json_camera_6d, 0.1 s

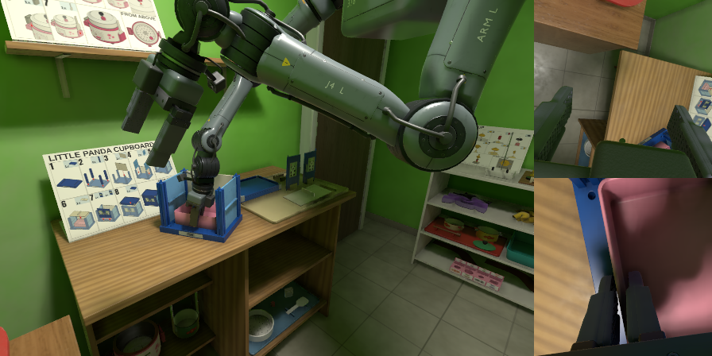R -245 148 938, -26 89 38, 27 -31 91, 13. L -195 -59 434, -52 81 28, -62 -58 52, 94. Base. Camera 500, 2 -94 -33
{"right": {"position": [-0.245, 0.148, 0.938], "rotation": [-0.928, -0.339, 0.156, 0.267, -0.311, 0.912], "gripper": 0.013}, "left": {"position": [-0.195, -0.059, 0.434], "rotation": [-0.583, -0.092, -0.807, -0.624, -0.585, 0.518], "gripper": 0.094}, "base": [0.000, 0.000, 0.000]}

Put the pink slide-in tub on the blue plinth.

{"right": {"position": [-0.245, 0.148, 0.938], "rotation": [-0.928, -0.340, 0.156, 0.267, -0.311, 0.912], "gripper": 0.021}, "left": {"position": [-0.195, -0.059, 0.434], "rotation": [-0.583, -0.092, -0.807, -0.624, -0.584, 0.518], "gripper": 0.094}, "base": [0.000, 0.000, 0.000]}
